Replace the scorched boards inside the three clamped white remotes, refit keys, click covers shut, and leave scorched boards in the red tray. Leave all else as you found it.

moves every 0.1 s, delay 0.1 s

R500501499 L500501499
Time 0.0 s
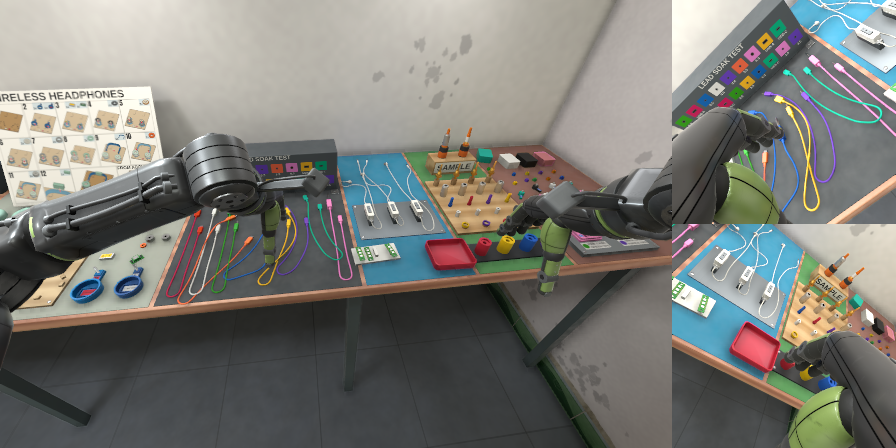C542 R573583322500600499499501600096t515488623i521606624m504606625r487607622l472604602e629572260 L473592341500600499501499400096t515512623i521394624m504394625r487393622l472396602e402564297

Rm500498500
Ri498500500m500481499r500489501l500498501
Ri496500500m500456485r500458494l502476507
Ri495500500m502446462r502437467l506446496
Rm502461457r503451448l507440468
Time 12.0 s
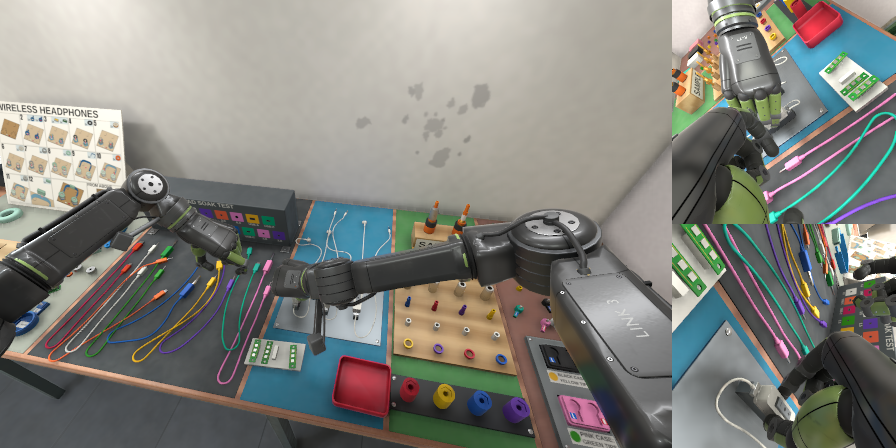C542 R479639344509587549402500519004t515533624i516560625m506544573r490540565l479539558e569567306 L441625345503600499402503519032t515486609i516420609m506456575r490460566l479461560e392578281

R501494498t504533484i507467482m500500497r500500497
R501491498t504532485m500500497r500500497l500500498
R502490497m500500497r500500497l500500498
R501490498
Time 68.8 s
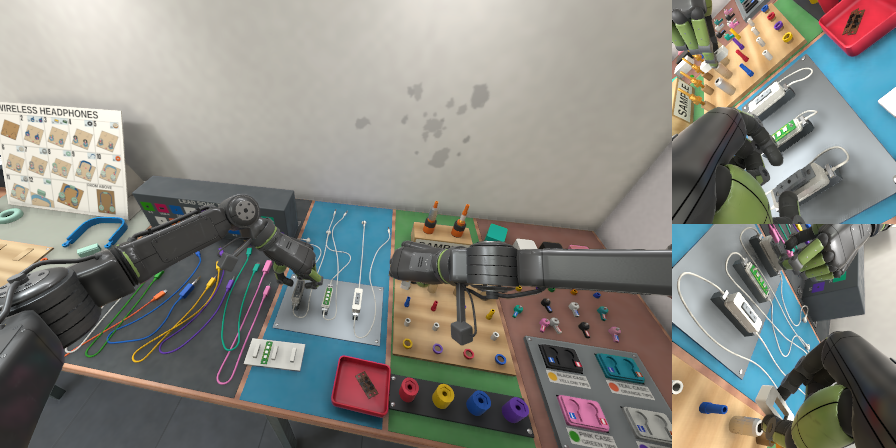C542 R539626343516587547405500533006t517531624i516560625m507545562r490543556l478541550e617552280 L480638345503600499402503518012t517472606i518433607m506456574r490460566l478461559e409581293

L500504498t500501500i500501500
L500502498t500499499i500503499m500500498r500500498l501499498
Rt500507498 L500501498t500502500i500501500m500500501r500500501l501500500
Lt501499499i501503499m500500499r500500499l500500499
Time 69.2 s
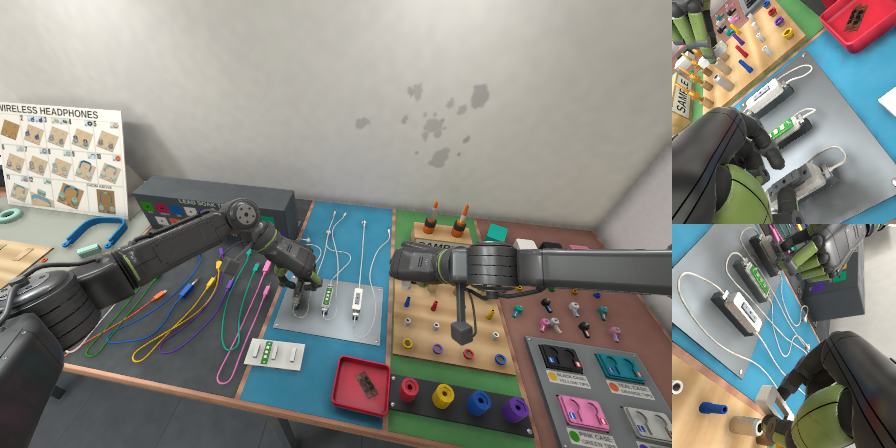C542 R539626343516587547405500533006t517531624i516560625m507545562r490543556l478541550e617552280 L480640345503600499401503517008t517469606i518437607m507456573r490460565l479461559e409582293

Lt501500500i500500501m500500501r500500501l500500501
Lt500496501i500504501l500500501
L500499499501499499500t500496501i500504501
Li501505500
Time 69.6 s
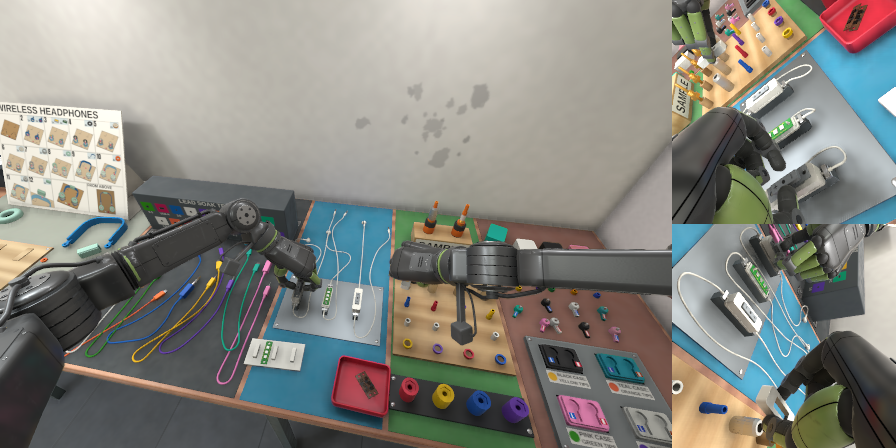C542 R539626343516587547405500533006t516531624i516560625m507545562r490543556l478541550e617552280 L480640345503600499401503517005t518468606i518439608m507457574r490460566l479461559e409582293

Lt500497500i501505500
Li501505500
Lt500501500i500501500
Lt500500498i500502498r500500499
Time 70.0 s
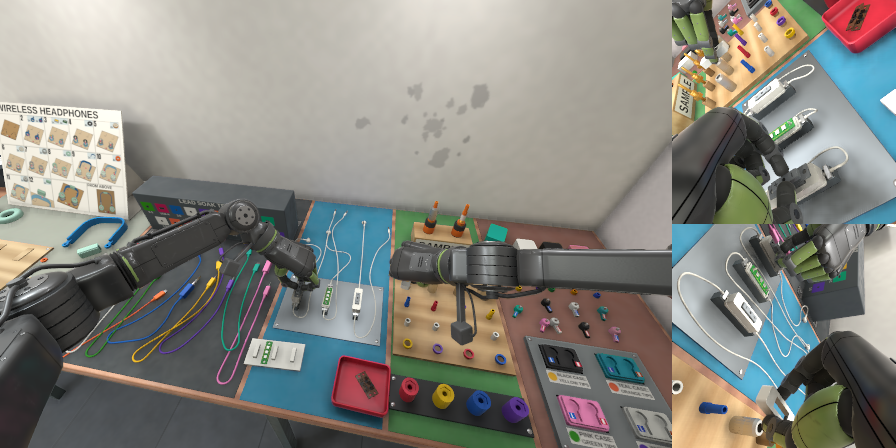C542 R539626343516587547405500533006t516531624i516560625m507545562r490543556l478541550e617552280 L480640345504600500401504516000t518465607i519445609m507457574r490460566l479461559e408582293

Lt500498497i500503497m500500497r500500497l501500497
hold
L500497498t501496499i501504499m500500497r500500497
L501496498m500500497r500500497l500500498
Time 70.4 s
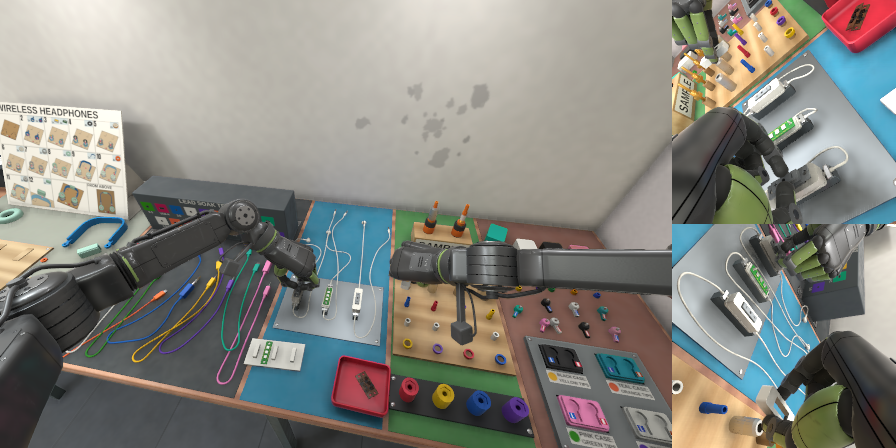C542 R539626343516587547405500533006t516531624i516560625m507545562r490543556l478541550e617552280 L480640345504600500401504516000t518465605i519445607m507456572r490460564l479461557e408582292

L509496497m500500497l500500498
L519497495500501500500m500500497r500500497l500499498
L530498493500502500500
L535500492m500500497r500499498l500499498
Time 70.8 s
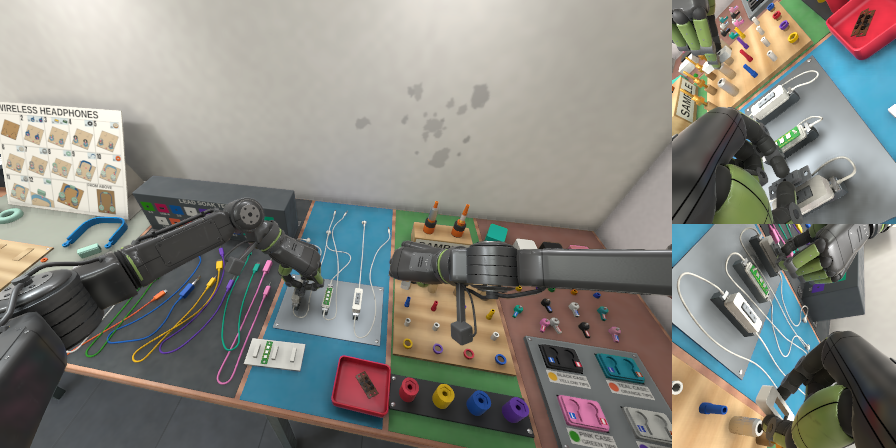C542 R539626343516587547405500533006t516531624i516560625m507545562r490543556l478541550e617552280 L484638344504600500401504517000t518465606i519446608m507456568r490460561l479461555e410582294

L529503493500501500500
L518504495e520501508
L508503496500501500500m500499499r500499499l500499499
hold
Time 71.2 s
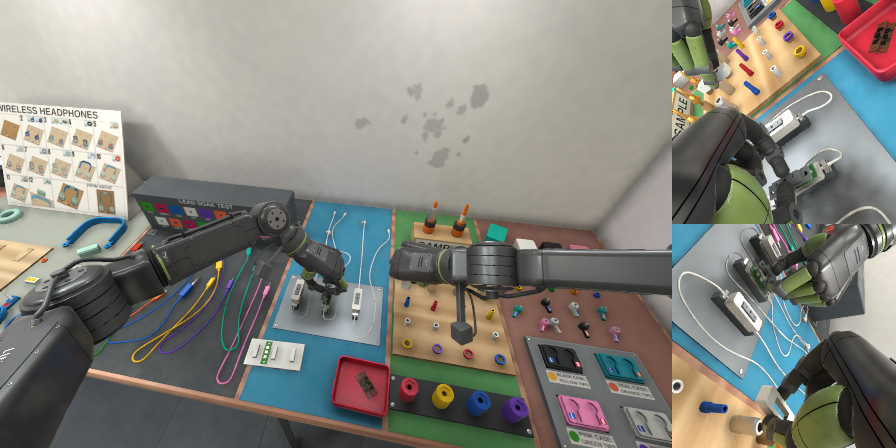C542 R539626343516587547405500533006t516531624i516560625m507545562r490543556l478541550e616552280 L496640342503600499402504518000t518465606i519446608m507456565r490459559l478460553e417583297

Rt499507498
hold
hold
L498501499500496498500
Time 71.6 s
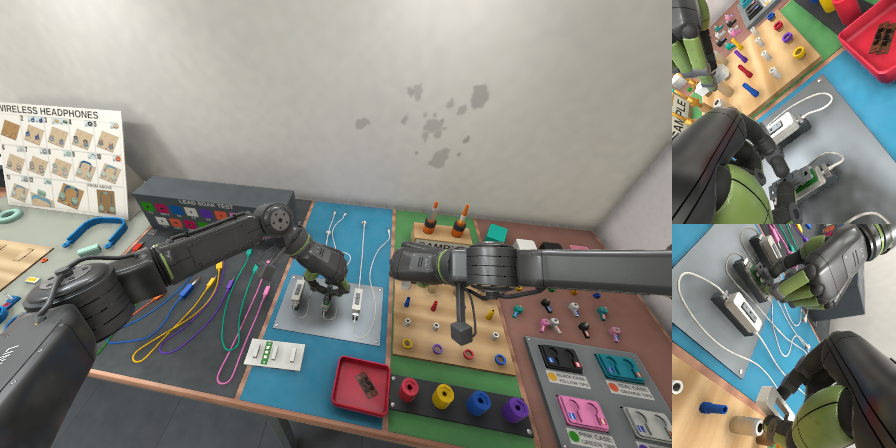C542 R539626343516587547405500533006t515531624i516560625m507545562r490543556l478541550e617552280 L497640342503600499402504519000t518465606i519446608m507455564r490458558l478459552e418583297

L498502499500493496500
L498502499500495497500
L499502498
L500503498
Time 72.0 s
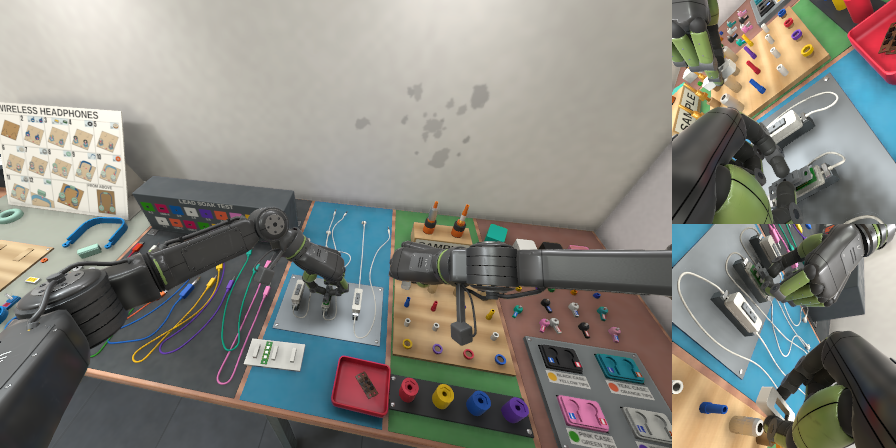C542 R539626343516587547405500533006t515531624i516560625m507545562r490543556l478541550e617552280 L497641342507600499401507513000t518465606i519446608m507455564r490458558l478459552e416584295

L500503498
hold
hold
hold
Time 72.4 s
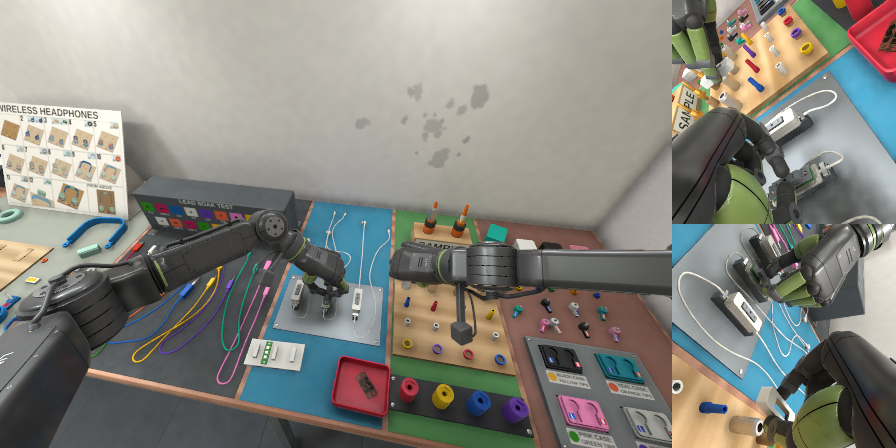C542 R539626343516587547405500533006t515531624i516560625m507545562r490543556l478541550e617552280 L497642342507600499401507513000t518465606i519446608m507455564r490458558l478459552e416585295

L499500498t500498499i500502499
L499501498t499500500i500501500
Lt500502500i500498500
L500499499t500505501i500495500
Rt502507498 L500496499t500511500i499487500m500501502r500500502l500500502
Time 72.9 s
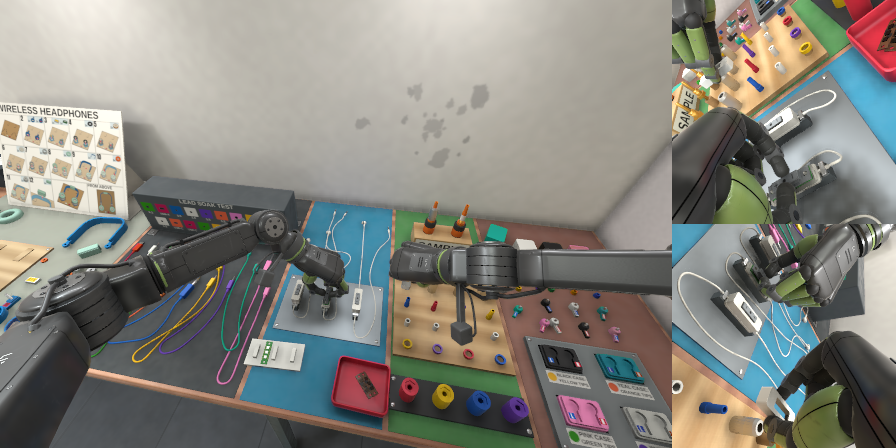C542 R539626343516587547405500533006t515531624i516560625m507545562r490543556l478541550e617552280 L497642342507600499401507513001t517467606i519444608m507455564r490458558l478459552e416585295

R498501498 L499491498t500508500m500501505r500501504l500501504
R491501498500499500500 L495486498t500503500i499493500m500501507r500500504
R482502497500498500500 L489482498500501500500t500499500i499498499m500500506r500500503l501502503
R470503496500497500500 L474483498500502501500m500500504r500500502l501501503
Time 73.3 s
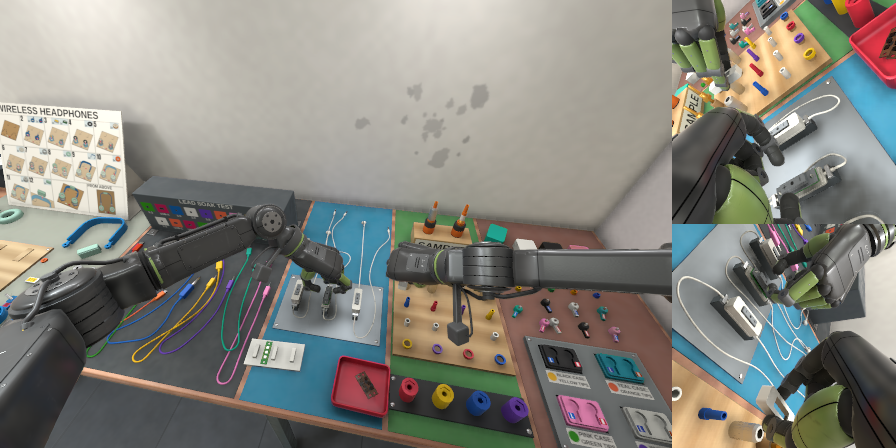C542 R537627343516587547405500532006t516531624i516560625m507545562r490543556l478541550e616553281 L495637342507600500401507513015t517475607i518433608m507457571r490459562l478460556e415583295

R461504496500497500500 L460485498r500500502l501501503
R455505496500496499500e466506531 L450488498500502501500m500500502r500500502e477490491
R453506495501496499500e462506531 L448491497500502502500
R452507495501496500500 L449493498500502502500r500501501
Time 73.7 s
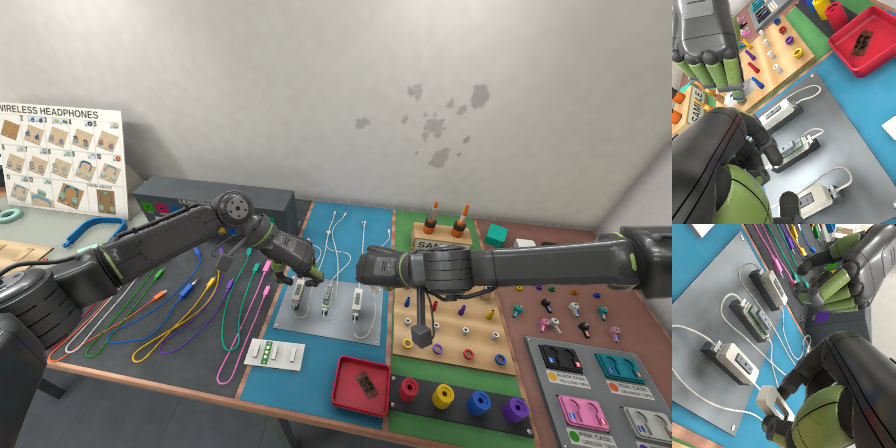C542 R520628342514587548404501527006t516531624i516560625m507545562r490543556l478541550e606555290 L478631342506600500401506516014t517474606i517432607m507457574r490459565l479461559e405579291

R454508496500497501500 L454494498500502501500r500501501
R458509496500497500500 L464496498500502501500
R465510496500497500500 L476498498
R477511497501497500500 L488499498500501501500
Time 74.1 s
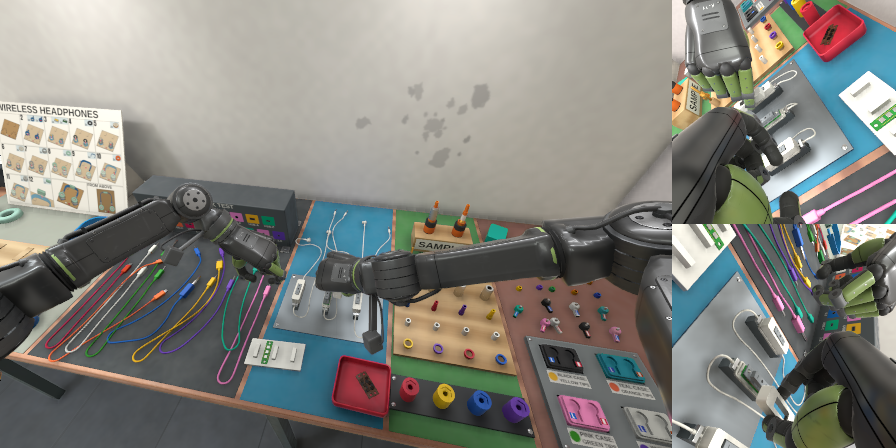C542 R501631341512586549402501522006t516531624i516560625m507545562r490543556l478541550e591559300 L460629341504600500402504518014t517474606i517432607m507457574r490460566l479461559e396577285

R488511497501497501500
hold
R501502498500499500500
hold
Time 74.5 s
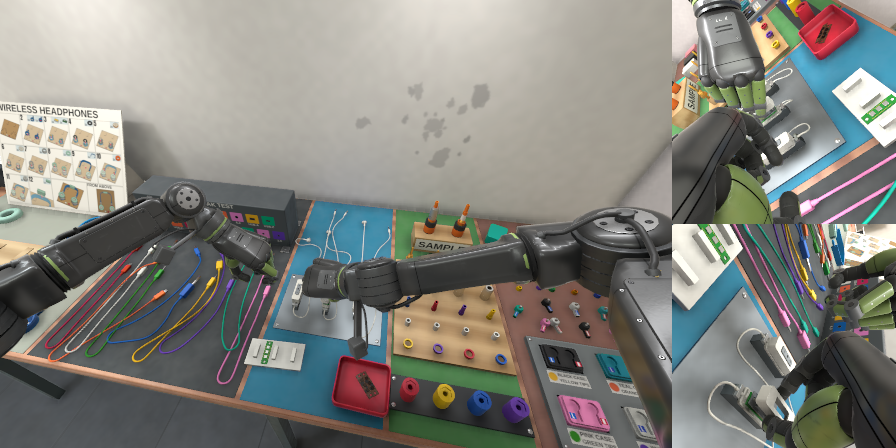C542 R496635341509586550402500519006t516531624i516560625m507545562r490543556l478541550e585563302 L458629341504600500402504519014t517474606i517432607m507457574r490460566l479461559e394576284

hold
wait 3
R502500499t499507498 L502500498
hold
hold
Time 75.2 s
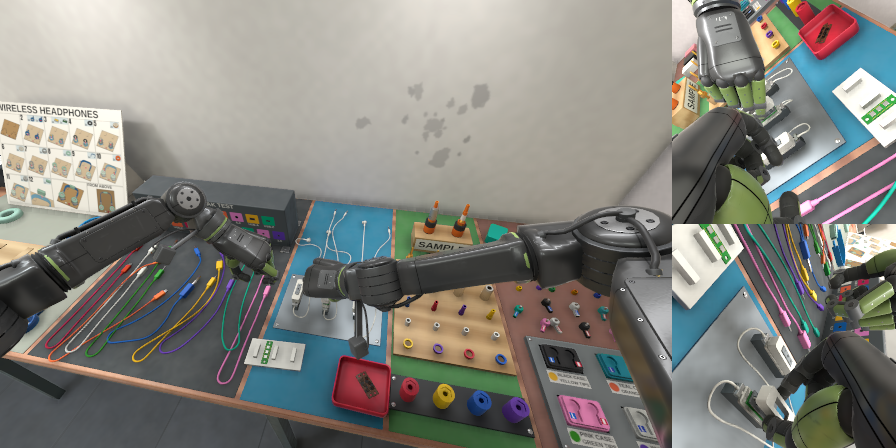C542 R496635341510586550402500519006t516531624i516560625m507545562r490543556l478541550e586563302 L459629341504600500402504519014t517474606i517432607m507457574r490460566l479461559e394576284

hold
R500504498500501501500
R500507498501502502500
R501508498501501502500
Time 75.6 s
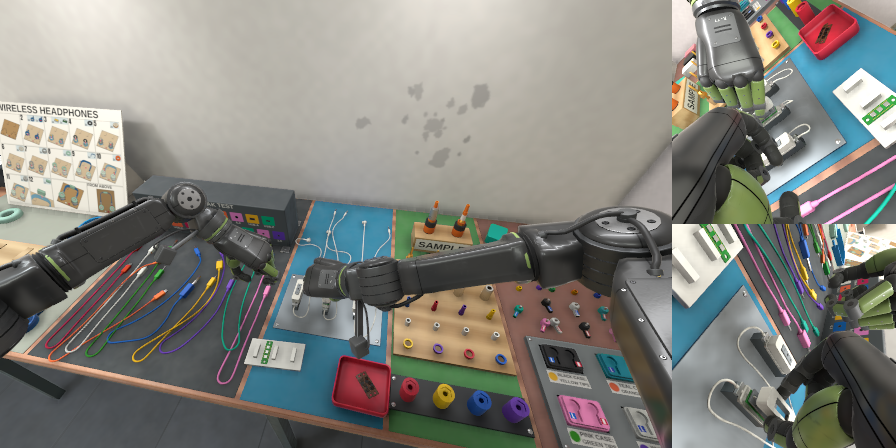C542 R496635341509586550402500519006t515531624i516560625m507545562r490543556l478541550e586563302 L459629341504600500402504519014t517474606i517432607m507457574r490460566l479461559e394576284

R501508498
R500506499t502507498
R499505498
R500503498
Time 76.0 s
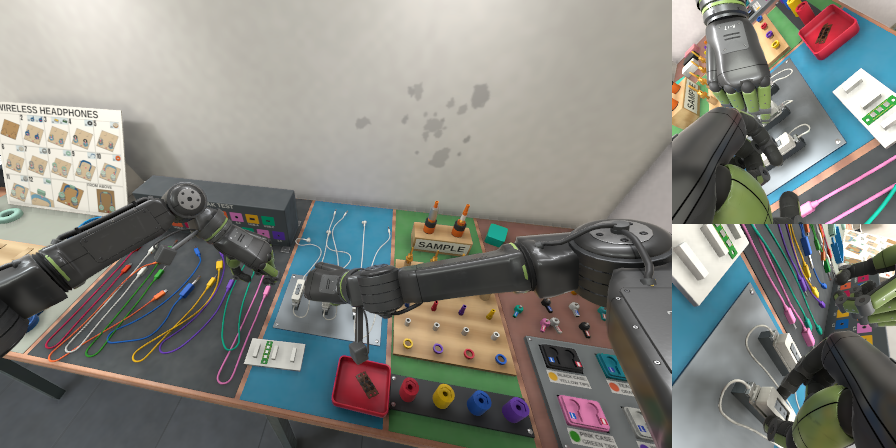C542 R496639341508586550402498520006t515531624i516560625m507545562r490543556l478541550e586567302 L459629341504600500402504519014t517474606i517432607m507457574r490460566l479461559e394576284

hold
hold
hold
Rt500503499i500496499
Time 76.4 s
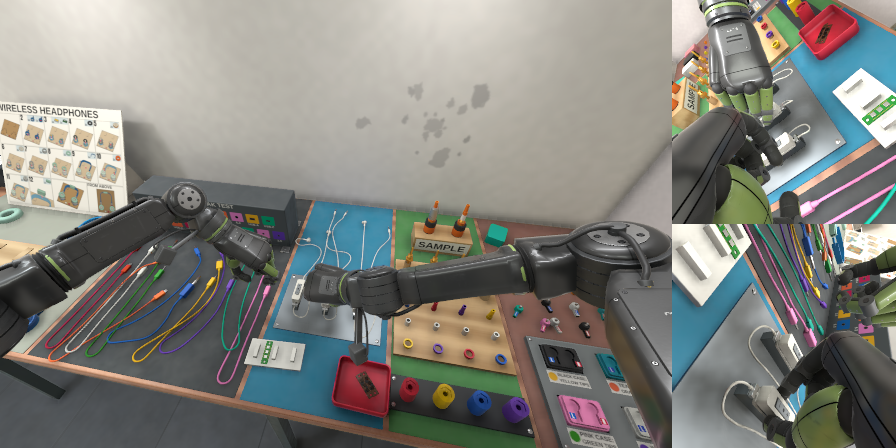C542 R496639341508586550402498520006t516531624i516560625m507545562r490543556l478541550e586568302 L459629341504600500402504519014t517474606i517432607m507457574r490460566l479461559e394576284

Rt500499500i500499500
Rt500498500i500502500
Rt500496500i500504500
R501497499t500494500i500508499m500500502r500499502l500499501
